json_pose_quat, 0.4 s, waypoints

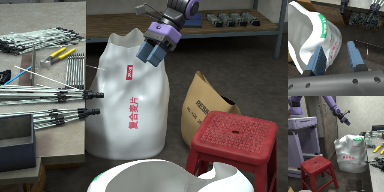R 962 -109 844, 59 39 -71, 44 -89 -12, 46. Camera 1104 1006 1299, -10 -88 -46, -99 12 0
{"arm": {"position": [0.962, -0.109, 0.844], "rotation": [0.141, -0.904, -0.189, -0.356], "gripper": 0.046}}

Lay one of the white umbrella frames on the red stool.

{"arm": {"position": [1.090, -0.137, 0.816], "rotation": [0.014, -0.948, 0.001, -0.319]}}
